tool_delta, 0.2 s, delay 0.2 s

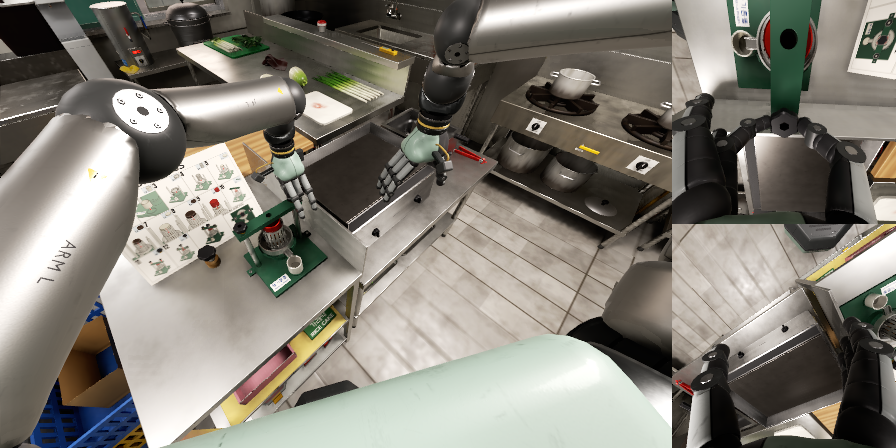R 184 394 439, 0 100 0, -97 0 -24, 126, tips 0 -75 145, 23 74 147, 0 74 147, -23 74 147. L -130 501 514, 0 100 -1, -65 0 76, 27, tips 0 24 144, 23 -83 143, 0 -21 146, -23 -78 145. Base. Camera 726, 0 78 63, 100 0 0

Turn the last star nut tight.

R500500500500500500500 L501499499500500604485t500481493i500504502m500527488r500500500 B500500500
